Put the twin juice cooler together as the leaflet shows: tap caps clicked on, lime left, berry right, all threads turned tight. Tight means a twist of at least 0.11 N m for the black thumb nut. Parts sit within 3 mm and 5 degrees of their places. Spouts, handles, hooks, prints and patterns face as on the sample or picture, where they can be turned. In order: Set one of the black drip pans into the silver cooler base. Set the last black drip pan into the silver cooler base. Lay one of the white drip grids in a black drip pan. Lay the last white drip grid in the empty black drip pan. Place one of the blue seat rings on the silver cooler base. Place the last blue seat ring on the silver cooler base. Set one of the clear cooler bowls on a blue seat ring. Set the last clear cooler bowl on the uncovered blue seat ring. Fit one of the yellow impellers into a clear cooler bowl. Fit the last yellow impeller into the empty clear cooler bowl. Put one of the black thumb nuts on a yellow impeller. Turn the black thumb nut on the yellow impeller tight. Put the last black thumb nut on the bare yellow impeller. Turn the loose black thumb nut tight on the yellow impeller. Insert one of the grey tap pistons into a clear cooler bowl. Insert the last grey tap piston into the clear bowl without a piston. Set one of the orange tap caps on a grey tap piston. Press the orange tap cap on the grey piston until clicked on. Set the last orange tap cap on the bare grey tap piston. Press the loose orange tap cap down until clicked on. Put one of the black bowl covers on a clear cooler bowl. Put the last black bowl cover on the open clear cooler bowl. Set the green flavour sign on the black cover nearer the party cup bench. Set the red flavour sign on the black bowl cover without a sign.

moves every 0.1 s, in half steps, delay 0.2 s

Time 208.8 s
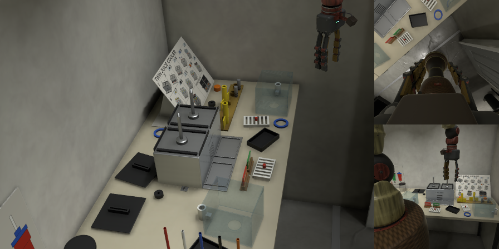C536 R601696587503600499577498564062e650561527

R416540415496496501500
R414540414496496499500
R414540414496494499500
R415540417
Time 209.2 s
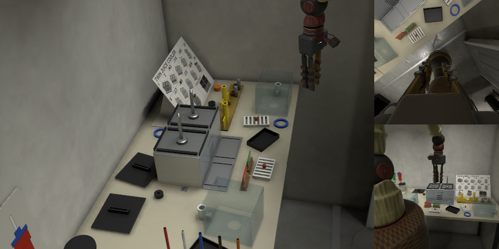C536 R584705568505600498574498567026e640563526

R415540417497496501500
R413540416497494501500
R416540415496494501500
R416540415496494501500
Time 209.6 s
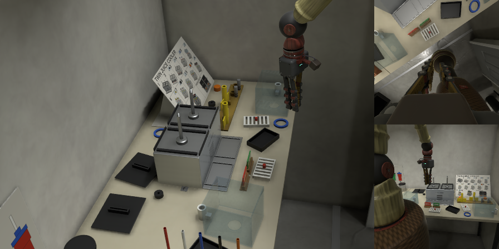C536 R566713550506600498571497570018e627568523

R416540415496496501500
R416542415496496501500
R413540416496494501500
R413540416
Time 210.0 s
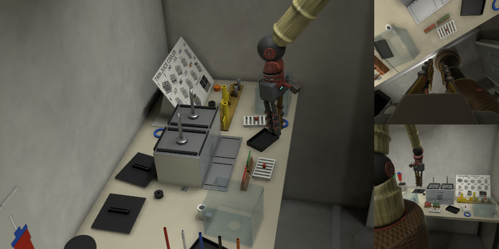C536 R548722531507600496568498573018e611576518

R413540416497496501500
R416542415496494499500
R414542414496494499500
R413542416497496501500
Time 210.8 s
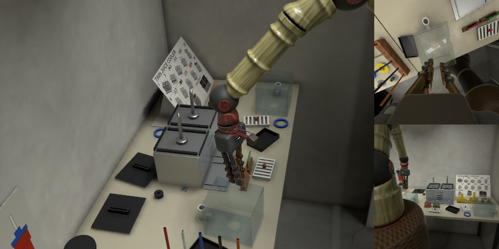C536 R513739493510599495562498578018e583600501

R421538423497496501500
R431542432497496501500
R442552444
R452568458497498501500
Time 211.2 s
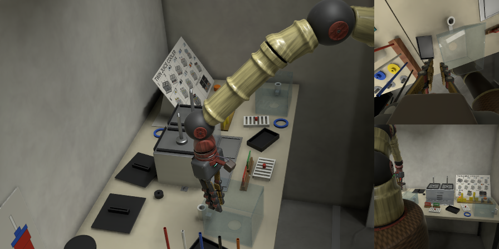C536 R496747475511599494559498580018e572617492

R460584468497498501500
R467594473497498501500
R469598473
R471582478
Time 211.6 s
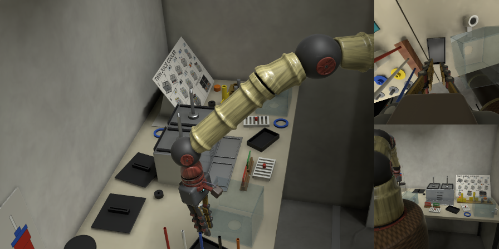C536 R488760467512599493558499581018e565636486

R478562485497498501500
R484536491
R491524495
R492512498
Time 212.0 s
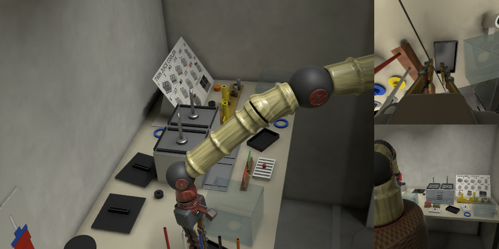C536 R483777462512599493557499582018e561655484

hold
R496502501
hold
hold
hold
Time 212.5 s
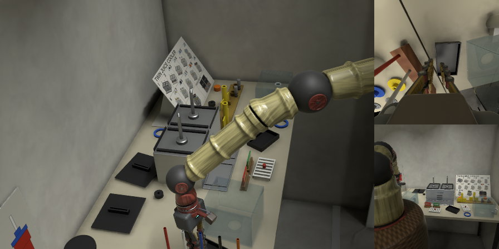C536 R482780461511599492557500582018e561659483

hold
R494504500
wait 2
R497502501
hold
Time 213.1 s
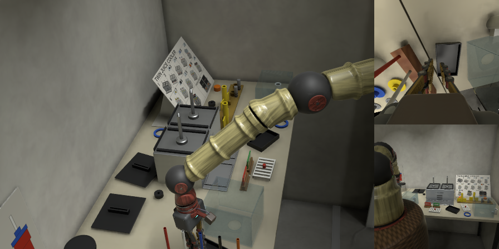C536 R482780461511599492557500582018e561659483

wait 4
R499512497
R501524496
R503536497
R503540497500498500500
R501534498
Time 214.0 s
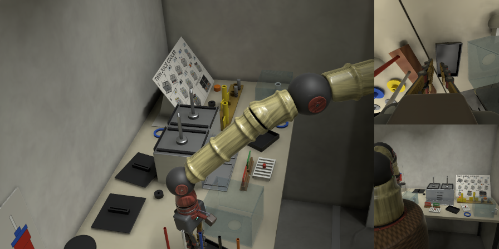C536 R482783461511599492557500582018e561661483

R496524499
R496512501
hold
R497502501500500500482
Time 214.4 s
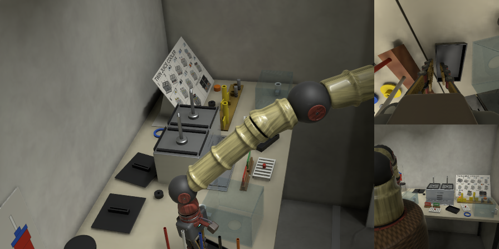C536 R483789460511599492556500583018e561667483

hold
hold
hold
hold
hold
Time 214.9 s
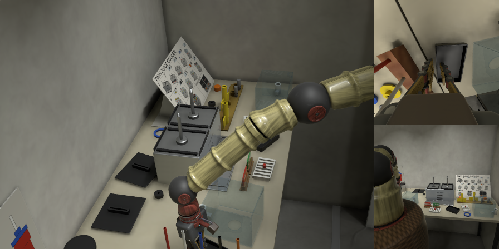C536 R483790460511599492556500583018e561667483

hold
hold
hold
hold
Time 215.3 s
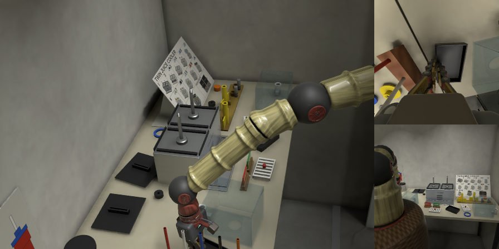C536 R483790460511599492556500583003e561667483

hold
hold
hold
hold
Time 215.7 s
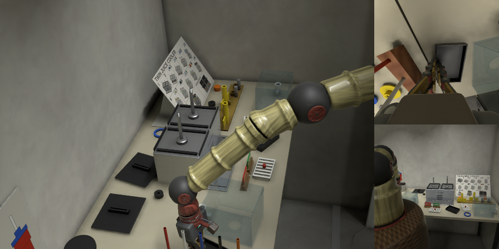C536 R483790460511599492556500583002e561667483

R498486499
R498464499
R496434501
R496412501
R496392501
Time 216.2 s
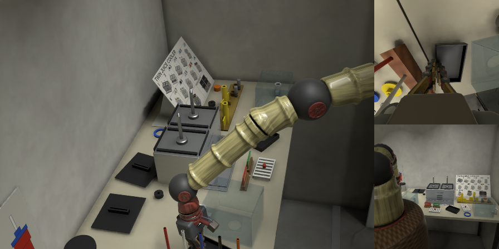C536 R483787460511599492556500583002e561663483

R497386501
R501394504501498498500
R501410509501494498500
R502432513501492498500
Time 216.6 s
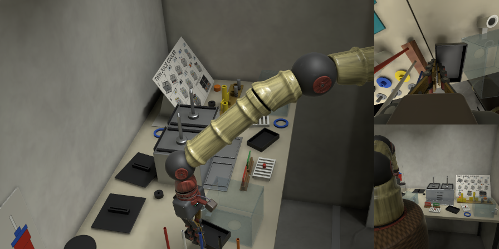C536 R483764460510599492556501583002e563644483

R503454518501490498500
R510478528500484500500
R518492543499476502500
R530498566501462503500
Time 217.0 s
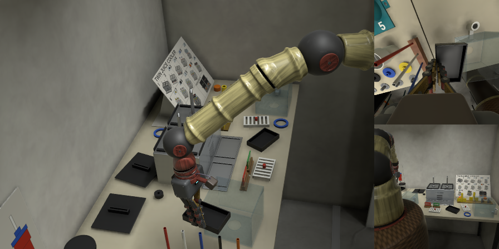C536 R484748463511599493552500586002e566632485

R540498588501450503500
R547500603501440504500
R551500610501436504500
R553500611503434503500
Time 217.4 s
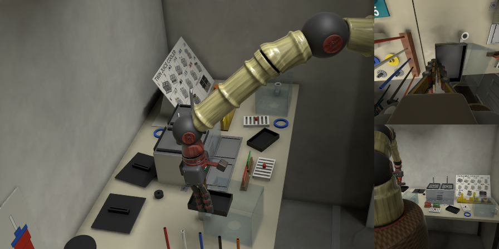C536 R489746474510599496531501595002e569622491

R551500610504434501500
R549502612504434499500
R544502614504434499500
R536504614505434497500
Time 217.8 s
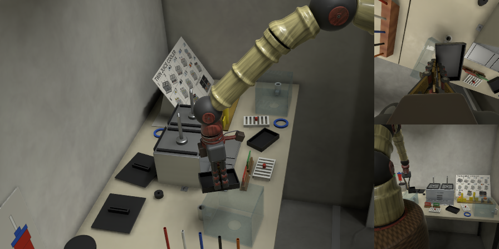C536 R503746501507600501477501597002e576611502

R526508611505438497500
R514516597505446497500
R504526581505456497500
R496544566504464499500
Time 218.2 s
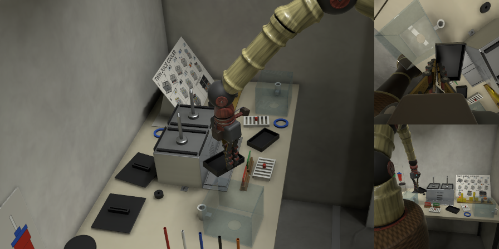C536 R512747526506600506434499575002e580606513

R491566556503470499500
R489588555503472499500
R485600560504472499500
R486600558504472499500
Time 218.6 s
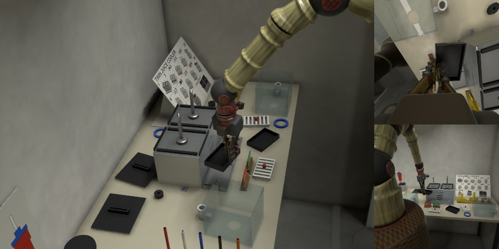C536 R512754540505599509416499555002e578612521

R488590553503474499500
R490568539502480501500
R492546525502486501500
R494526513502492501500
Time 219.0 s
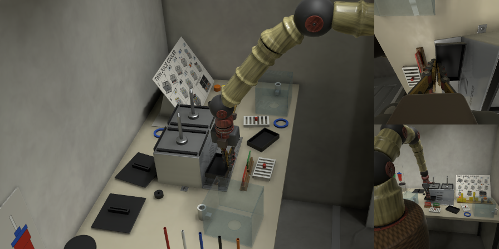C536 R510777554505599512406500534002e572630529

R496516507502496501500
hold
hold
hold
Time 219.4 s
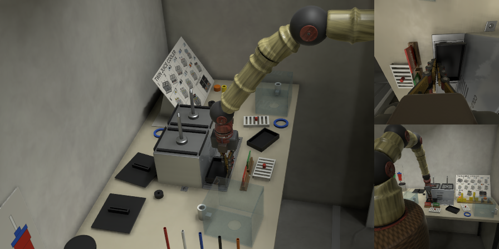C536 R509784558504599513404500527002e570636531

hold
hold
R499500497
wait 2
Re497486503
hold
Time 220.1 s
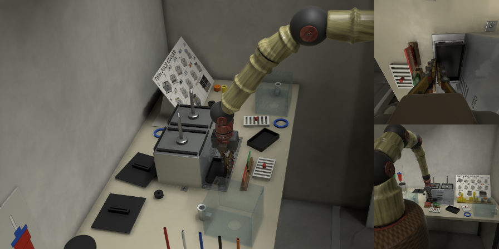C536 R509784558503599513404500527002e570636531

hold
hold
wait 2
R500498500505500512500
R503494499510500522500
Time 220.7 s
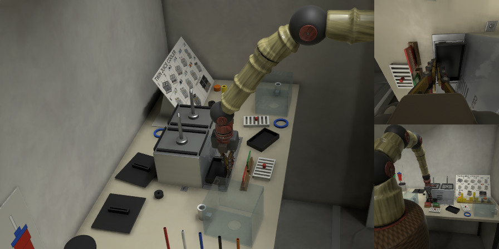C536 R509784558503599513404500527002e570636531

R503498497509500518500
R500504494506500508500
R499508497
R498508499502500501500
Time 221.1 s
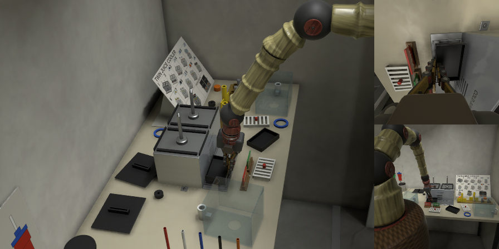C536 R510783558492598519404487526002e572631530

R498508499
R499506496
hold
R501502498499500497500
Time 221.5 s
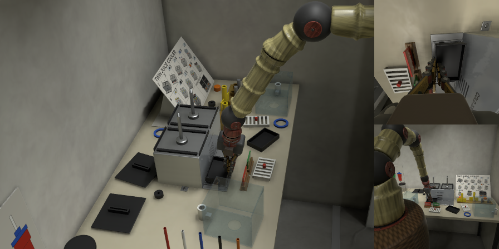C536 R510785558491598520404486526002e572632529

R498502499495500496500
R498504499495500496500
R496504499497500497500
R498504499497500497500
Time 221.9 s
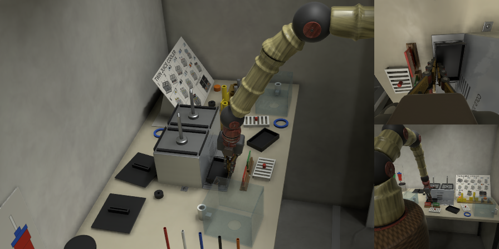C536 R510785558493598517404488527002e572633530

R497504501
R497504501
hold
R498502499
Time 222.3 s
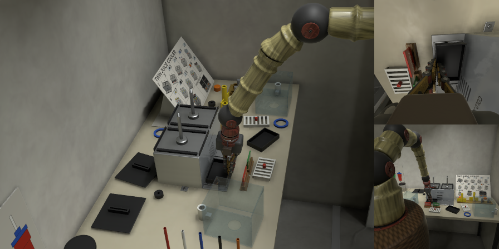C536 R510786558495599515404491527002e571634531

hold
hold
R498500499500500500510
R498500499500500500507
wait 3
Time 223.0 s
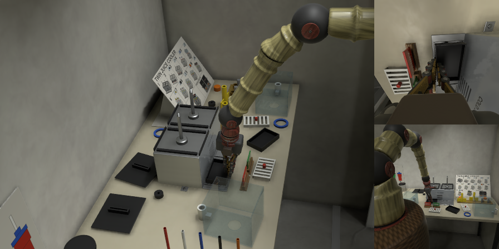C536 R510786558494599515404490527002e571634531

hold
hold
hold
R498486499
R497468501501500498537
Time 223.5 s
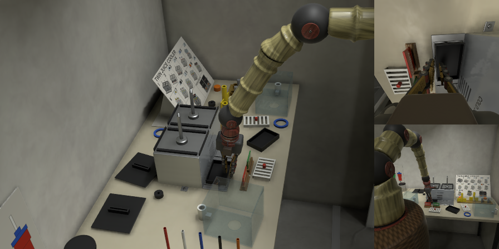C536 R510786558494599515404490527013e571634531

R500450508
R504446514500502500500
R507448530497506501500
R514460542496510499500
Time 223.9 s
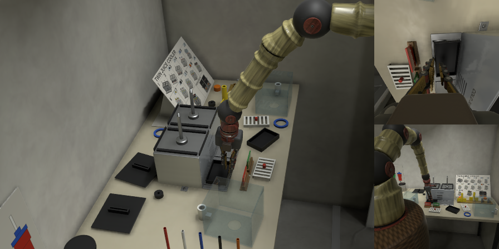C536 R510780559495599516404491527013e573629531

R524470558494514498500
R535476570494518500500
R551486572494520500500
R565496573494522500500
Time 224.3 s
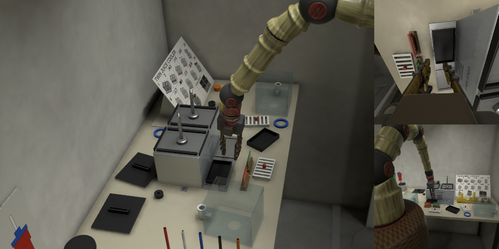C536 R514770568495599514406491534041e577621536

R578506571492526500500
R588516567492526498500
R589530564492524498500
R587542557492524498500
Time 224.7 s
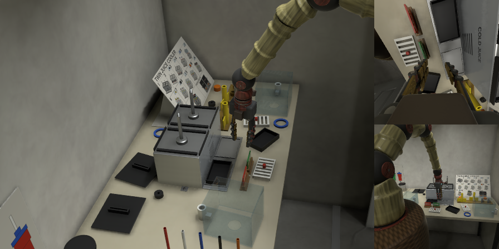C536 R528769584497600508414493550050e585618548

R581546550494522498500
R568542542496518499500
R552532529496514499500
R534522519499510497500
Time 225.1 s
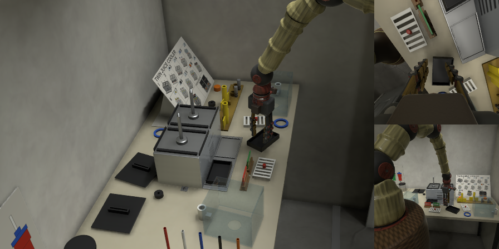C536 R547777597499600502424497565050e592621561

R518510510501506498500
R510504503
hold
R501500498
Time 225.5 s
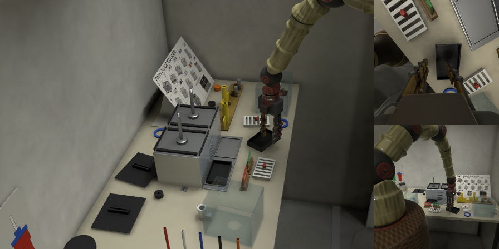C536 R555783603499600500429499571050e596624567

hold
hold
hold
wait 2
R501498496
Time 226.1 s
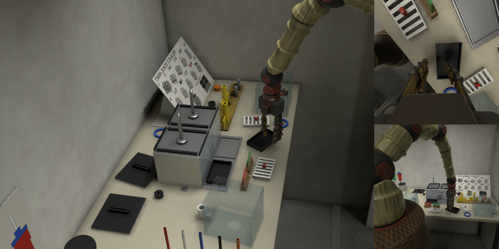C536 R556783603500600500429499571050e596625567

hold
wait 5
R498514499500500500468
R496528499
R497532497
